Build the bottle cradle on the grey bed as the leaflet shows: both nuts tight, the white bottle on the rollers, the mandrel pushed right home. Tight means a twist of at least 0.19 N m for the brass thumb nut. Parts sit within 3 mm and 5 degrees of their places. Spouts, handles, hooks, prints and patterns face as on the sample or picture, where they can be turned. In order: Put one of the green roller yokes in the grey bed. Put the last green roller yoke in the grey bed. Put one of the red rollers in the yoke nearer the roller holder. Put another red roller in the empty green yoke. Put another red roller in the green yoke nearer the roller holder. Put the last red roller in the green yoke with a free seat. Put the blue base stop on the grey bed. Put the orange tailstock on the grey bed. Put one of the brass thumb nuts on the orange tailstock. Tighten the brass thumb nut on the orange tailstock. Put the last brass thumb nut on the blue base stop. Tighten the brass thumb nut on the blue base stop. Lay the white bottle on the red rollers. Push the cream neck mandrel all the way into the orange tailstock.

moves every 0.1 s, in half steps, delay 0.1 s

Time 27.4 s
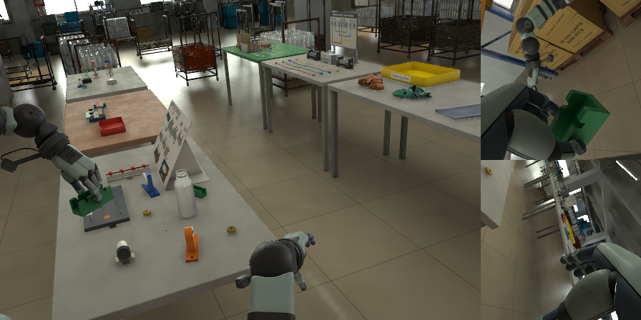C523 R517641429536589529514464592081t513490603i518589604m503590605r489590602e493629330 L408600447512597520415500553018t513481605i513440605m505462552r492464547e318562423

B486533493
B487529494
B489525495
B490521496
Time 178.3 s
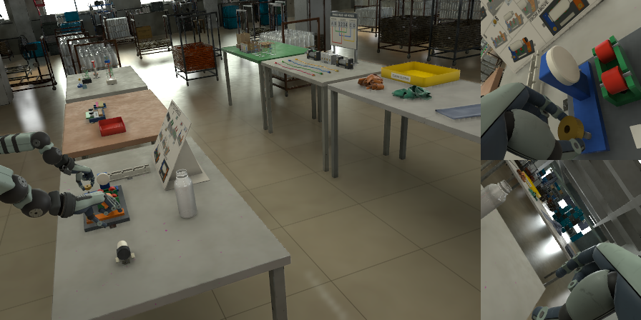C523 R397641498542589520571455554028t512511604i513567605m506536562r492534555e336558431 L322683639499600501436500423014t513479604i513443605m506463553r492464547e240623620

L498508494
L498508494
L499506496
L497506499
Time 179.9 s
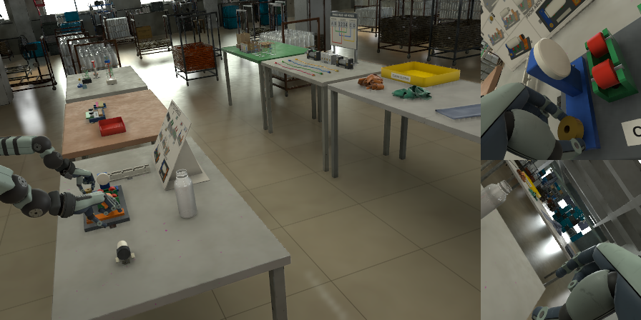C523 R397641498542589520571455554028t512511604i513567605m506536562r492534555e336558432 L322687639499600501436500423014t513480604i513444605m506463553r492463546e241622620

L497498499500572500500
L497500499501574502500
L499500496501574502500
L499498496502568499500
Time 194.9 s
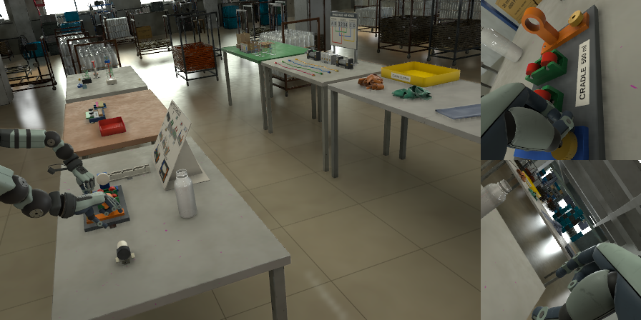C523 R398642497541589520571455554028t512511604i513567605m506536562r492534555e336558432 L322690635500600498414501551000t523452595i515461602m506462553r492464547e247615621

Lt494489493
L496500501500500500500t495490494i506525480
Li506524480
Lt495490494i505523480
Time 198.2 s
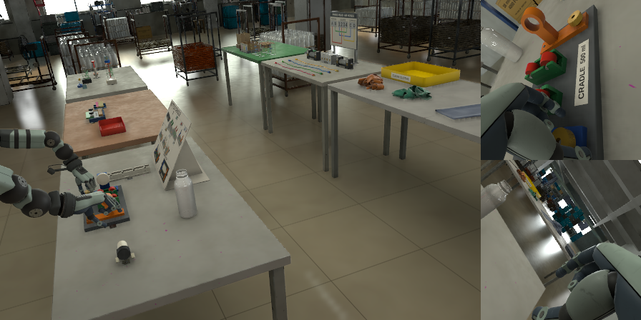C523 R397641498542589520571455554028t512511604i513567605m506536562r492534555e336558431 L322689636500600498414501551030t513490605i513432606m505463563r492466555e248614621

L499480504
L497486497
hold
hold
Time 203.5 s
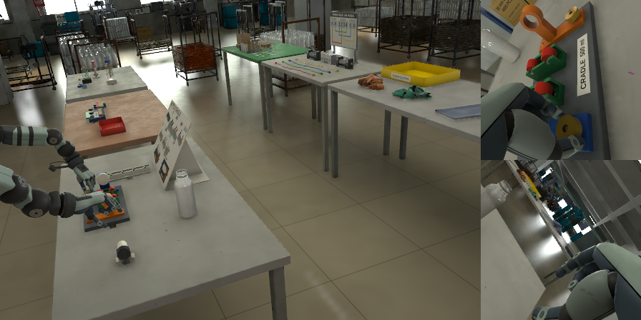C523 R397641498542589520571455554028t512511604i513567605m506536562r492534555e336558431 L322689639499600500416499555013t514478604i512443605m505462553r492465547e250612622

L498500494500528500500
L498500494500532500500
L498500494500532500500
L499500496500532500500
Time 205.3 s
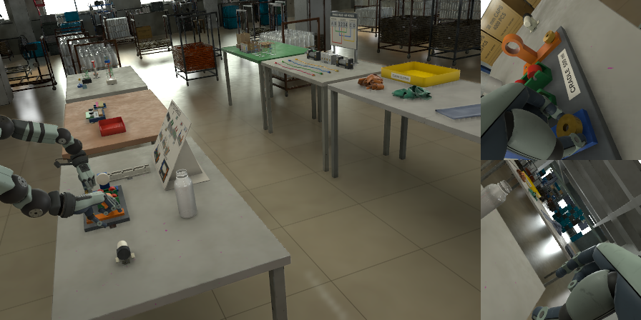C523 R397641498542589520571455554028t512511604i513567605m506536562r492534555e336558431 L322689639500600500439500579012t517477604i512443605m505462553r492464547e264605621

L498500494500496500500t498492498i502509498
L498500494501494502500t500501500i500499500
L496500495499492503500
L497500497498490501500i500499500
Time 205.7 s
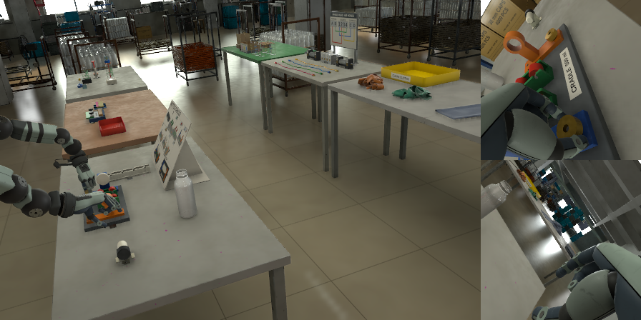C523 R397641498542589520571455554028t512511604i513567605m506536562r492534555e336558431 L322689639499600500435499576015t518480604i512442605m505462553r492464547e262606622

L499498496500490500500t500499500i500499500
L499496496t501502500i500497500
L499492498t499507500i500493500m500501503r500501503
L499492498t497510499i500491500m500501506r500501504
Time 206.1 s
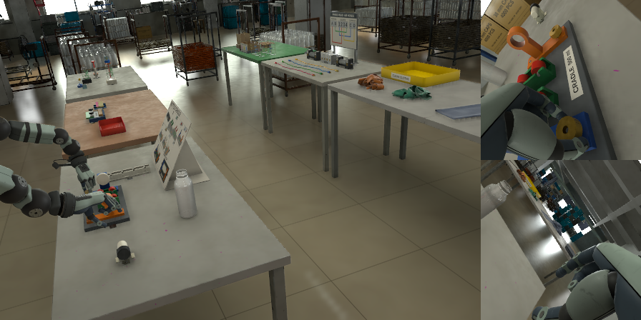C523 R397641498542589520571455554028t512511604i513567605m506536562r492534555e336558431 L322689638499600499431500573018t517482605i512440605m505462553r492464547e260607622

Lt496507500m500502506r500501504
Lt497503500i500498500m500500505r500501505
Lm500500504
Lt499496500i500502500m500499503r500501504
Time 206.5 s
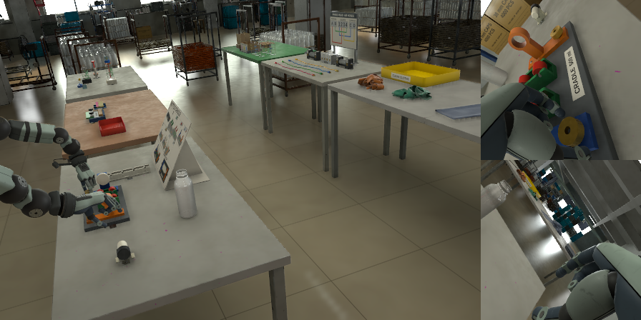C523 R397641498542589520571455554028t512511604i513567605m506536562r492534555e336558431 L322688638499600499431500573029t514489604i512433605m505464560r492466553e260606622

L497502499t499494500i500505500m500500502
L497504499502500499500
Lt499495500i500505500
Lt500496500i500505500
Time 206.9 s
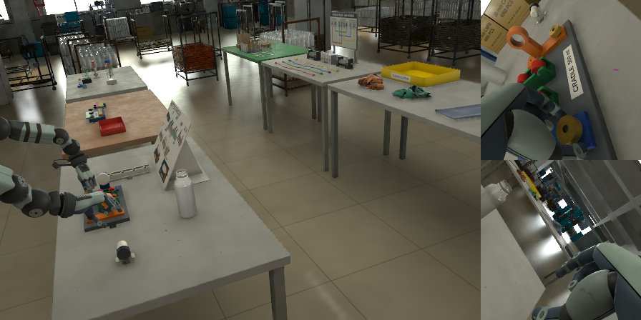C523 R397641498542589520571455554028t512511604i513567605m506536562r492534555e336558431 L322689639499600500431499573022t513484604i512437605m505464562r492466556e260606622

Lt500496500i500505500
Lt500496500i500505500
Lt500496500i500505500
Lt501500500i500501500
Lt501485496i502515496m500500499r500500499
L497498499500502500500t503470489i505529488m500500497r500500497
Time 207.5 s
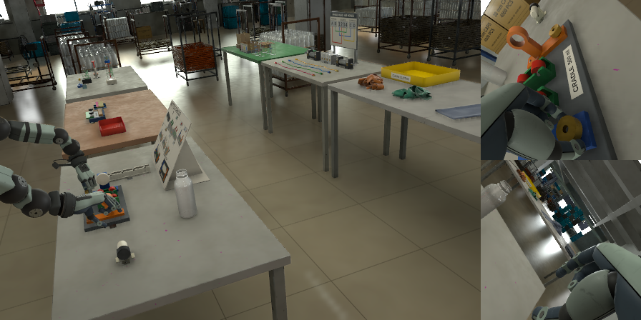C523 R397641498542589520571455554028t512511604i513567605m506536562r492534555e336558431 L322689639499600500431499573016t512481605i512441606m505464562r492466556e260606622

L497498499500518500500t505461480i508537479
L499498498500534500500t504462481i507537479m500500497
L499498496500540500500t503462481i508538479m500500497r500500498
L498498494500538500500r500500498
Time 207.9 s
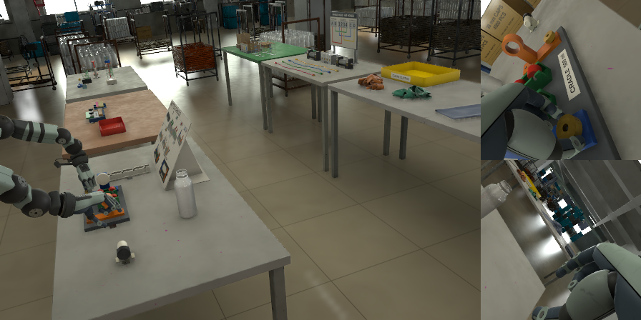C523 R397641498542589520571455554028t512511604i513567605m506536562r492534555e336558431 L322689639499600500441500581012t516478604i512443605m505464559r492466553e265605621

L496498495500524500500m500500497r500500498
hold
Lt496463481i508538478m500500497r500500498
hold
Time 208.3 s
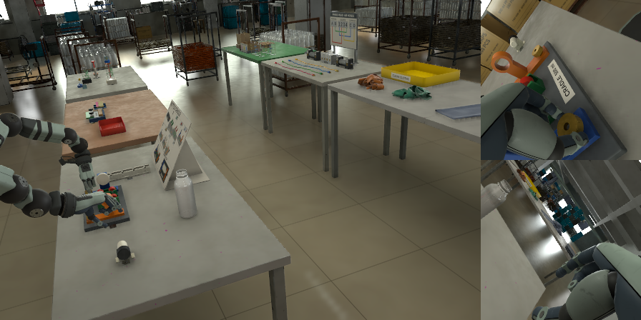C523 R397642498541589520571455554028t512511604i513567605m506536562r492534555e336558431 L322689639500600500456500590011t520477604i512443605m505464556r492466551e272603620

L496498495500504500500
L494500496500512500500t495463481i508539478m500499499r500499498
L497498497502518499500
hold
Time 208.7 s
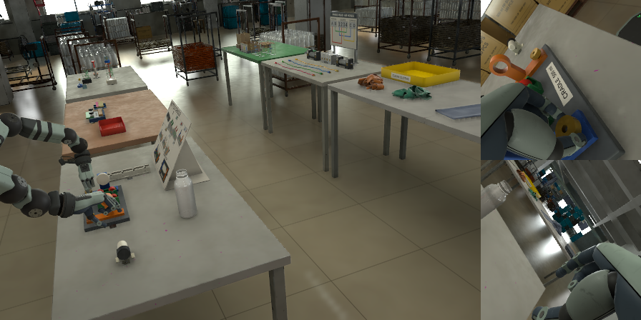C523 R397641498542589520571455554028t512511604i513567605m506536562r492534555e336558431 L321689639500600499460500592011t517477604i512443605m505463554r492466549e273603620

L501500497500504500500
Lt497464481r499499499
hold
L501498497500502500500
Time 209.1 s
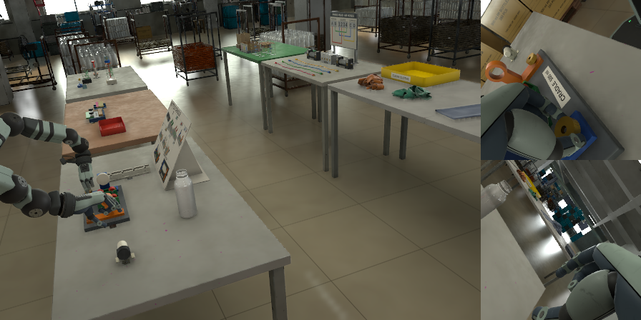C523 R397641498542589520571455554028t512511604i513567605m506536562r492534555e336558431 L321689639499600500465500593011t517477604i512443605m505463553r492465548e275603620

L503498497502510499500
L504500499502518499500
L506500498500522500500
L506500498500522500500t494464481i507539477r500499500
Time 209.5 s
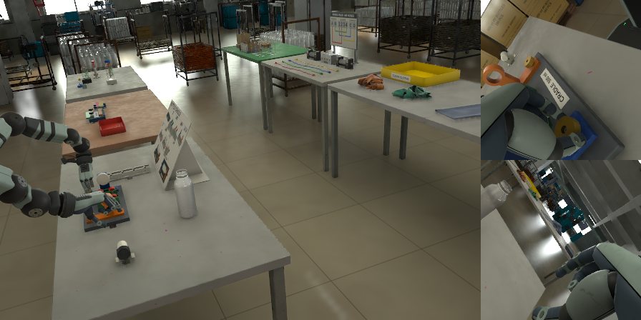C523 R397641498542589520571455554028t512511604i513567605m506536562r492534555e336558431 L321689639499600500471500596011t518477604i512443605m505463553r491464547e278603619

L504500499502514499500
hold
hold
L499498498500500500500
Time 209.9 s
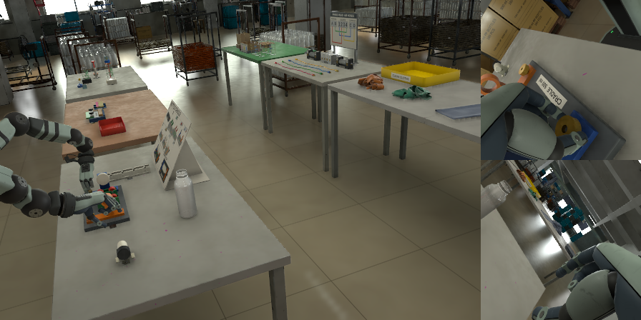C523 R397641498542589520571455554028t512511604i513567605m506536562r492534555e336558432 L321689639499600500480500598011t519476604i512443605m505463553r491463547e281603618

Lt491464481
hold
hold
L499498498500500500500
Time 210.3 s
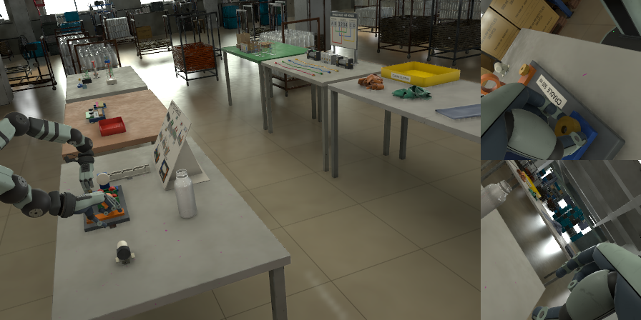C523 R397641498542589520571455554028t512511604i513567605m506536562r492534555e336558431 L321689639499600499479500598011t518476604i512443605m505463553r491463547e281603618

hold
Lt491464481i507540476
hold
Lt497473489i505530486
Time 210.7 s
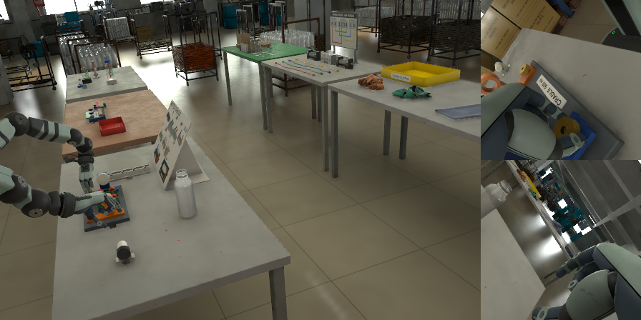C523 R397641498542589520571455554028t512511604i513567605m506536562r492534555e336558431 L321689639498600499478501598011t517476604i512443605m505463553r491463547e281603618

L506498498501498497500t498492498i502510498
L515498499503496497500t503501500i499498500
L515498499503492497500i498497500
L511498501503490497500t501500500i499498500
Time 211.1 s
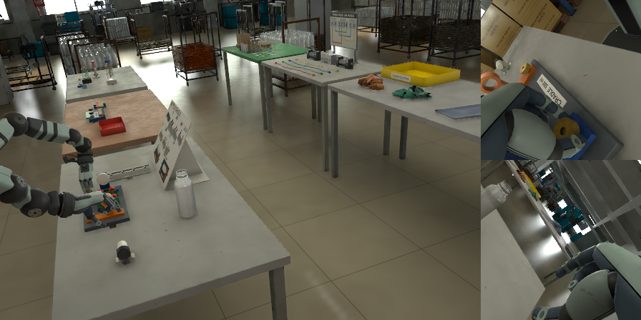C523 R397641498542589520571454554028t512511604i513567605m506536562r492534555e336558432 L321689639499600499476500597014t518479604i514442605m505463553r491463547e280603618

L506498498502490499500t499500500i499499500
L501496496502490499500t497501499i499497500
L499492496t496506499i499493500m500501503r500501503
L499490496t494510499i499491500m500501506r500501504
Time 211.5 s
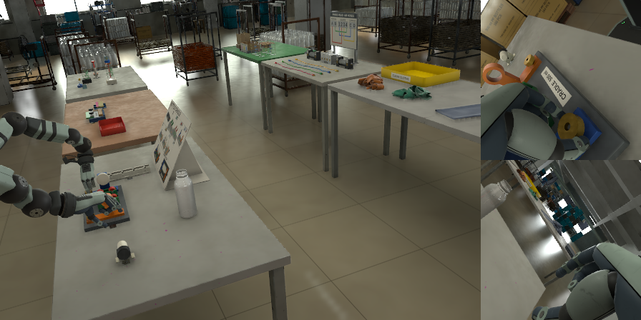C523 R397641498542589520571455554028t512511604i513567605m506536562r492534555e336558431 L323689639500600501469499595018t518482604i513439605m505463553r491463547e278602619

L499492496t495509500i500494500m500501506r500501504
Lt497504501i500498500m500500505r500501504
Lt499500501m500500504r501501504
hold
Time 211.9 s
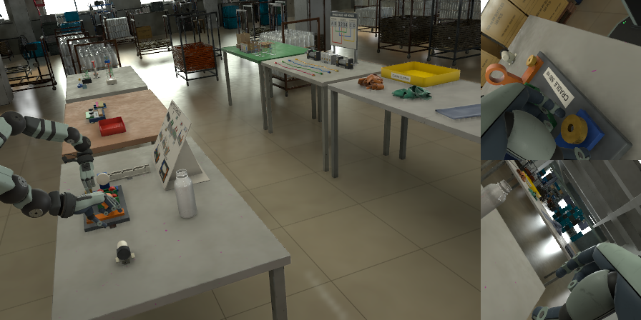C523 R397641498542589520571455554028t512511604i513567605m506536562r492534555e336558431 L323688639500600501469499595029t513490604i512433605m505464560r491465552e277602619

Lr500501503
L497492499
L499484498
L499474496
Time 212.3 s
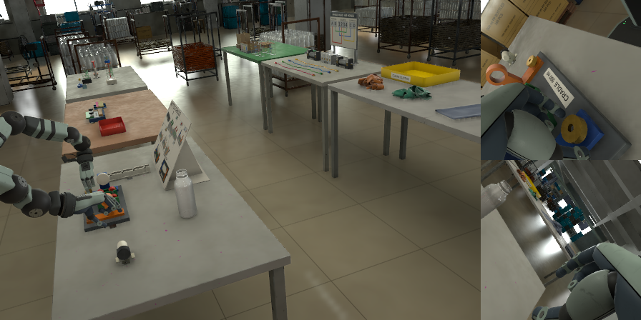C523 R397641498542589520571455554028t512511604i513567605m506536562r492534555e336558431 L322687639500600501469499595028t513489605i512433605m505464562r491466556e277601619

L499468496
L499470498
L499478498
L499488498
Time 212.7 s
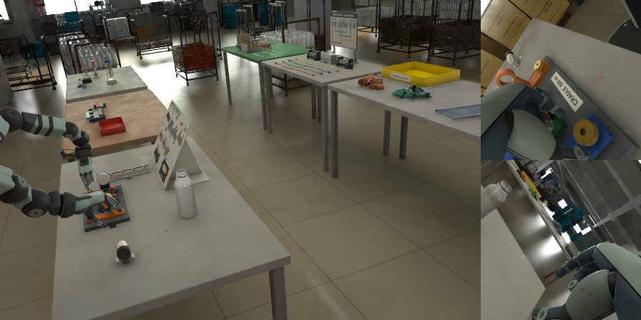C523 R397641498542589520571455554028t512511604i513567605m506536562r492534555e336558431 L323681639500600501469499595028t513489605i512433605m505464562r491466556e276598618

hold
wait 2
Lt500502500i501496501m500500505
Lt500509501i503489501m499497520
Lt500517500i505485501m499478537
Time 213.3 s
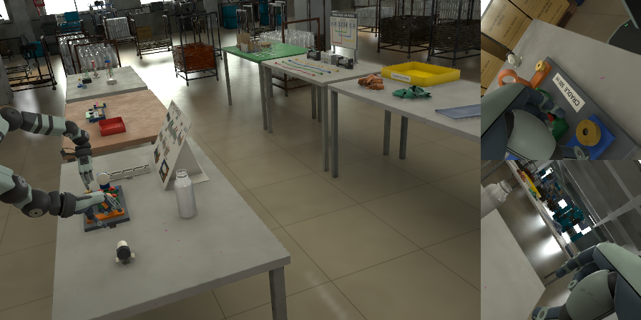C523 R397641498542589520571455554028t512511604i513567605m506536562r492534555e336558431 L323681639500600501469499595029t513489605i512432605m505464563r491466556e276597618

Lt500519498i505483498m500451537
Li505488498m501450523
Lm501469506
Lm501486499
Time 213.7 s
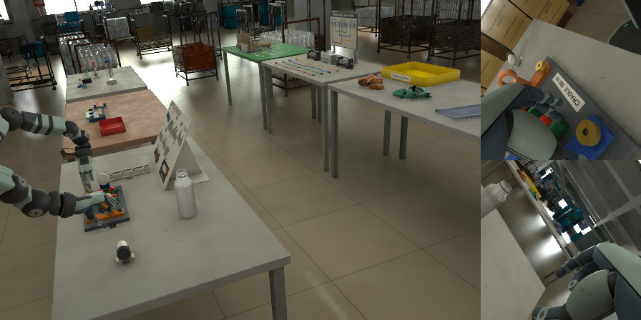C523 R397641498542589520571455554028t512511604i513567605m506536562r492534555e336558431 L323681639500600501469499595077t512508604i518413605m505424606r491466556e276597618

hold
Lm500497500
hold
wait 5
L499484496
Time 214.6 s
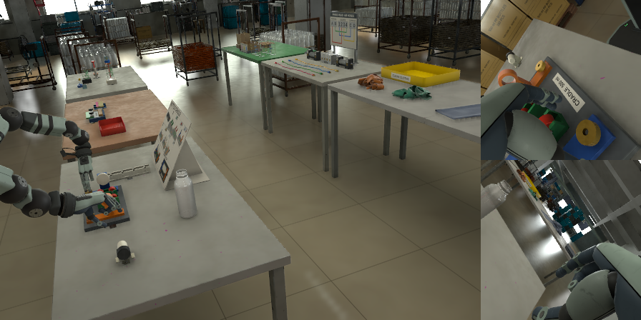C523 R397641498542589520571455554028t512511604i513567605m506536562r492534555e336558431 L323681639500600501469499595081t512510603i520411604m505410605r491466556e276597618

L499468496
L501452496500498500500
L506438494499494503500
L520436489496486506500
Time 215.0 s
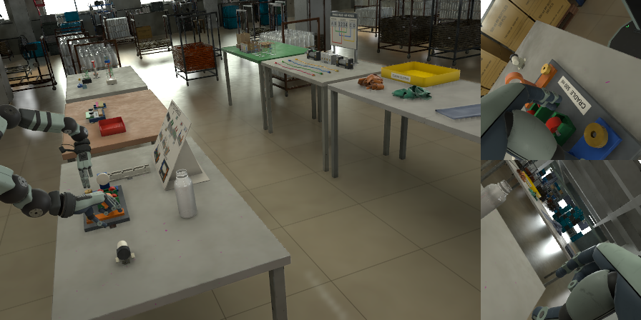C523 R397641498542589520571455554028t512511604i513567605m506536562r492534555e336558431 L323675639500600501468499595081t512510603i520411604m505410605r491466556e275594617

L537446484495476510500
L553466476492464515500
L567484472489456518500
L572494470487450517500
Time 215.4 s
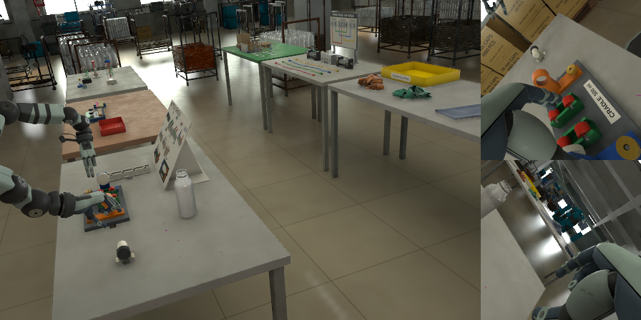C523 R397641498542589520571455554028t512511604i513567605m506536562r492534555e336558431 L331664636492600496452500588081t512510603i520411604m505410605r491466556e277591615

L574498470486448515500
L574498470484446516500
L574498468482446514500
L576498467480446511500
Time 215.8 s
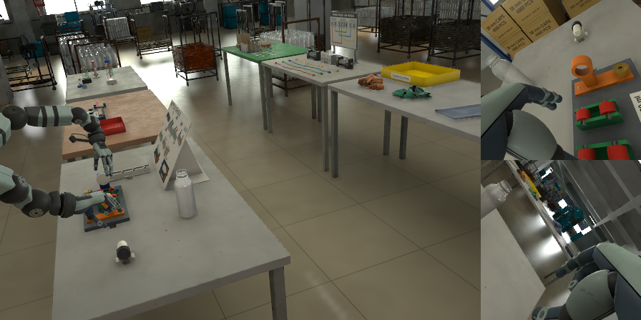C523 R397641498542589520571455554028t512511604i513567605m506536562r492534555e336558431 L347663629484597480422500562081t512510603i520411604m505410605r491466556e283597616

L574500470478448509500
L572500470477448507500
L572500468478446505500
L572498468478446503500
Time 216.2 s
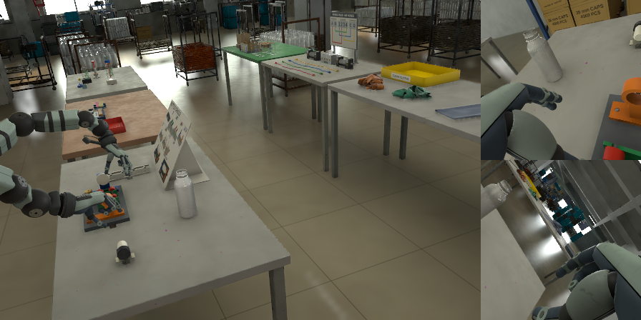C523 R397641498542589520571455554028t512511604i513567605m506536562r492534555e336558431 L364664622488591459404499527081t512510603i520411604m505410605r491466556e287604616

L572498468477446499500
L570498469476446497500
L569498467475446495500
L569500465477448493500
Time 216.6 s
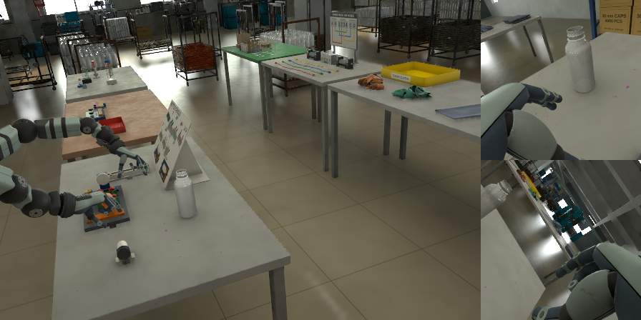C523 R397641498542589520571455554028t512511604i513567605m506536562r492534555e335558431 L381664615508582443401499486081t512510603i520411604m505410605r491466556e287611617

L569502467478448490500
L567506468480448490500
L563510467482450489500e526536489
L559514468485452486500
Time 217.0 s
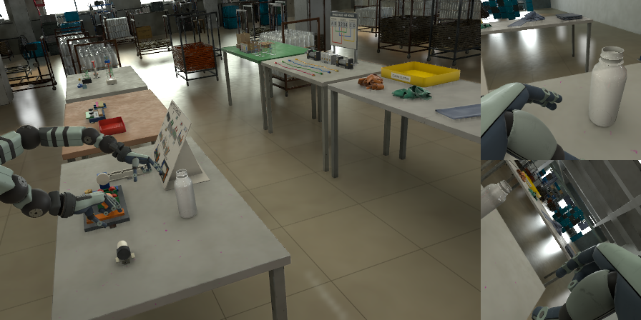C523 R397641498542589520571455554028t512511604i513567605m506536562r492534555e335558431 L398664608536570439414499449081t512510603i520411604m505410605r491466556e289617617

L556518471487456485500
L550520473487462487500
L541518478491468490500
L529512484493476492500
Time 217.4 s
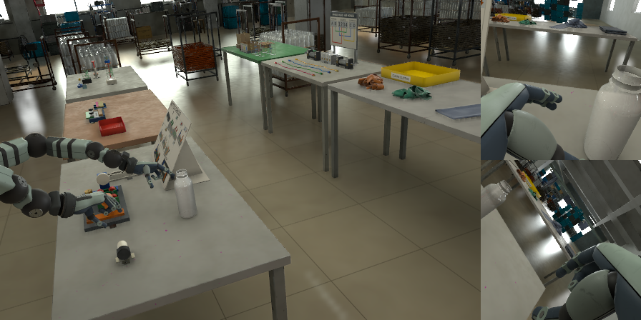C523 R397641498542589520571455554028t512511604i513567605m506536562r492534555e336558431 L412668602561559448435500424081t512510603i520411604m505410605r491466556e296624613

L517506488496484495500
hold
L499500498499498498500
hold
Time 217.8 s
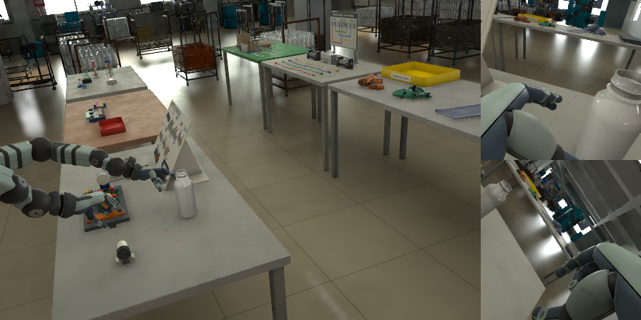C523 R397641498542589520571455554028t512511604i513567605m506536562r492534555e335558431 L417670600570555454446499416081t512510603i520411604m505410605r491466556e301627610

L497498499
hold
hold
L504500494
L515504489
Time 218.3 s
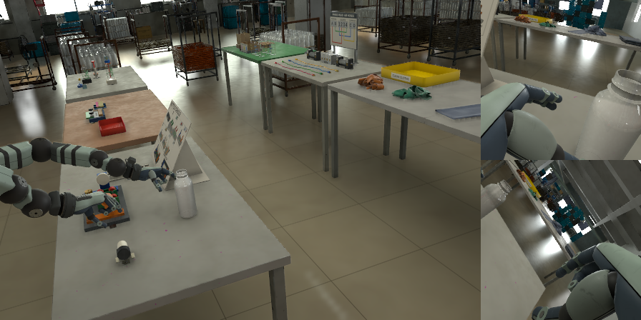C523 R397641498542589520571455554028t512511604i513567605m506536562r492534555e336558431 L417670600570555454446499416081t512510603i520411604m505410605r491466556e301627610

L529510480503500501500
L541516472
L545516469
L541514470
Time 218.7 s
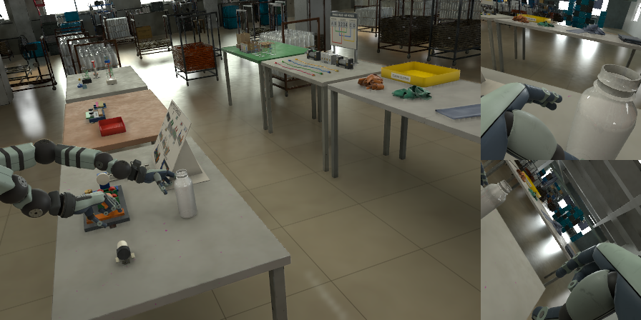C523 R397641498542589520571455554028t512511604i513567605m506536562r492534555e336558431 L423672596570555455446500416081t512510603i520411604m505410605r491466556e307629605

L529510478
L515506489
L505500496
hold
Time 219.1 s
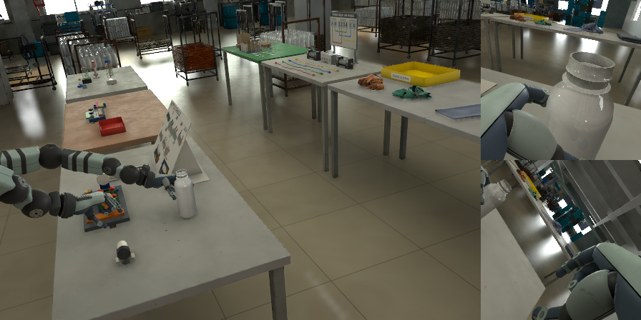C523 R397641497542589520571455554028t512511604i513567605m506536562r492534555e335558431 L430675591570555455446500416081t512510603i520411604m505410605r491466556e314631599

L497498499
hold
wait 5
Lt500492501i500506501m500503500
Lt500488501i500509501m500507500
